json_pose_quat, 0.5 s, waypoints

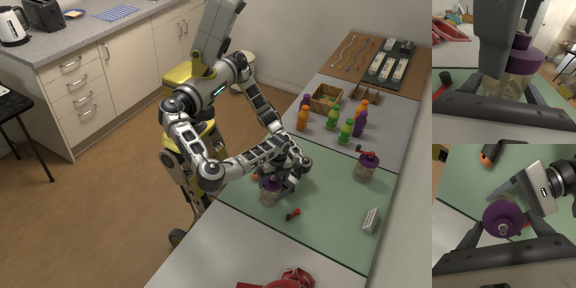R 427 -87 117, 0 0 -100, 63 77 0, 94. L 422 -93 53, -32 -93 -18, -94 33 0, 79. Base. Camera 701 -888 1079, -41 61 -68, 83 56 0
{"right": {"position": [0.427, -0.087, 0.117], "rotation": [0.002, 0.336, 0.942, -0.001], "gripper": 0.094}, "left": {"position": [0.422, -0.093, 0.053], "rotation": [0.523, 0.444, -0.625, 0.373], "gripper": 0.079}, "base": [0.000, 0.000, 0.000]}

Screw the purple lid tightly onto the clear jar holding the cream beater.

{"right": {"rotation": [0.002, 0.344, 0.939, -0.001], "gripper": 0.070}, "left": {"position": [0.422, -0.093, 0.054], "gripper": 0.069}}
